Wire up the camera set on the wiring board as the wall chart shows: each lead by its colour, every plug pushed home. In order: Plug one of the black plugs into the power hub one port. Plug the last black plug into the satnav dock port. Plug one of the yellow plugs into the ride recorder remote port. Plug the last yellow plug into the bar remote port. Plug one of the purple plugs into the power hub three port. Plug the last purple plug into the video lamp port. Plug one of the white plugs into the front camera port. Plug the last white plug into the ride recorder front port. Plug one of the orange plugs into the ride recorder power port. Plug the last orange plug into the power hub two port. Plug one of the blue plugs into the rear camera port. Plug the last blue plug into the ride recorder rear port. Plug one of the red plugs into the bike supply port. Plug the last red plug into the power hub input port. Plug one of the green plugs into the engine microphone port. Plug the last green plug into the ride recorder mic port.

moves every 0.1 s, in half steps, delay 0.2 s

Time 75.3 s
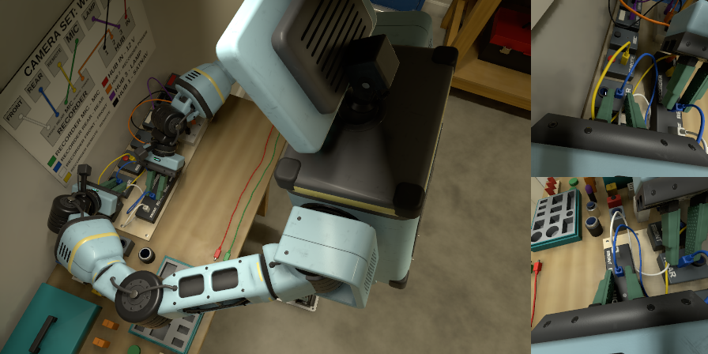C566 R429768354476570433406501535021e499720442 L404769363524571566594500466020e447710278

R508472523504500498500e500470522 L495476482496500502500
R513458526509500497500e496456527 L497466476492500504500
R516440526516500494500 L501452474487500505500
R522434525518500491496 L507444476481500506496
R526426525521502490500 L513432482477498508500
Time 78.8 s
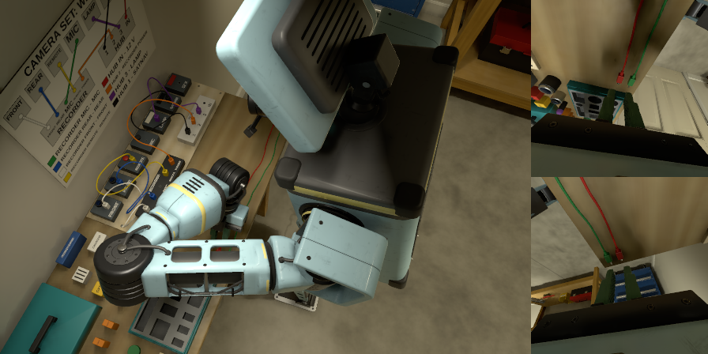C566 R513764421520588543409501541017e510688468 L474765321486588455595500469017e443684288

R504534515529498486500 L494534488469502510500
R504538515529498486500 L495538487469502510500e502534567
R504536512524498490500 L495536489474500509500e504532557
R503532507516498494500 L496530492484500506500
R501528503 L499528497
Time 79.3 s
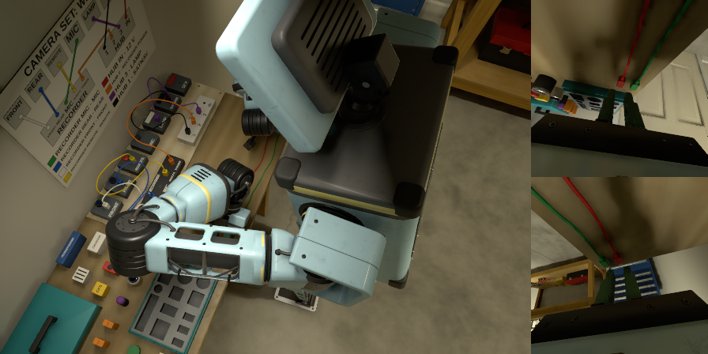C566 R514773424528573562408501540017e501696457 L473773318478573435595500468017e443692303

R500520500503500499500 L500520500
R500514500 L500514500500500500500
L500508500
R500502500
hold
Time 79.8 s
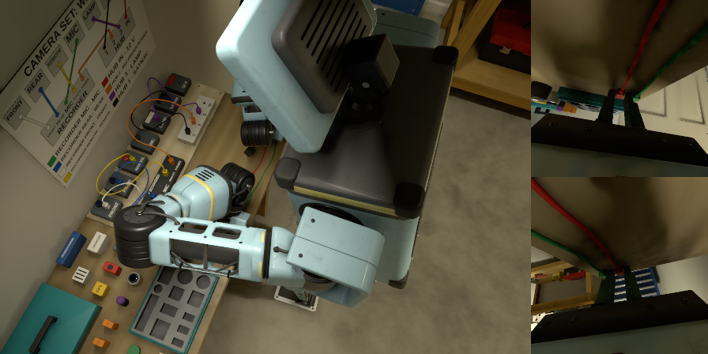C566 R514778424529570565408501540017e500700455 L473778317477571433595500468017e444696305

R500500500500500500483 L500500500500500500483
hold
hold
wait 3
R499494497497500501500 L499492502
R498484496 L501484503503500499500
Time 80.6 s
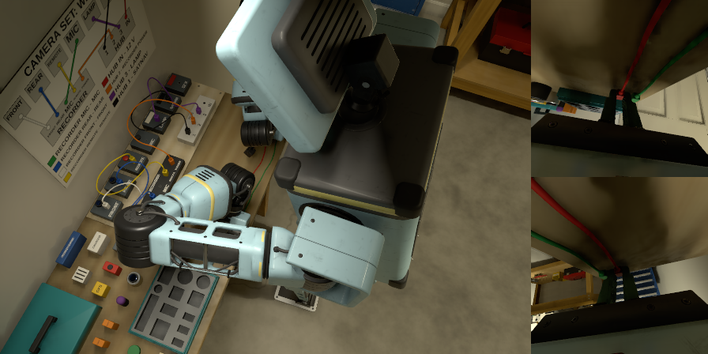C566 R514778424529570565408501540012e500700455 L473778317477571433595500468012e444696306

R495470497495502504500 L502470508509496501500
R491456496488502506500e510458521 L503456517513492502500
R482442497482502509500 L500442532519490504500
R473434503478502511500 L498434545525488505500
R463430508475504515500 L494430557530486506500
